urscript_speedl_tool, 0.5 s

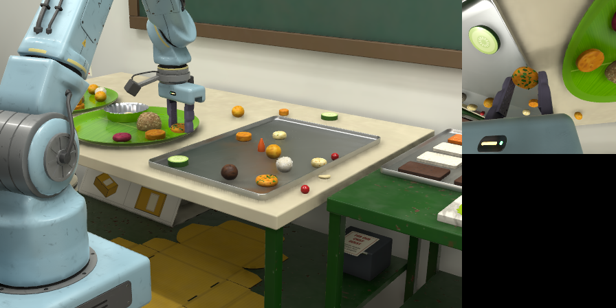R -119 371 1315, 0 100 0, -70 0 72, 41. Camera 435, 0 32 95, 100 0 0

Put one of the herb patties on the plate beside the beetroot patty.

speedl(in_tool([0.066, 0.227, 0.001, -0.01, -0.01, 0.34]), a=5)
rq_move(114)
